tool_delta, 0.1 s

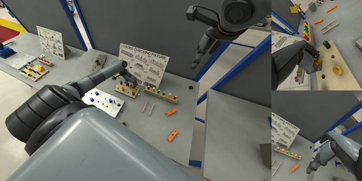R 243 241 315, 0 100 0, 55 0 83, 96, tips 17 -13 122, 29 106 123, 6 107 125, -18 107 121. L -40 682 497, 0 100 0, -97 -1 26, 29, tips 17 -24 123, 26 -69 125, 6 -70 124, -13 -41 66. Base. Camera 728, 0 83 55, 100 0 0

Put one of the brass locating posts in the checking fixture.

R500500500 L500500500500500500493t500495500i499504500m500505500r500500500
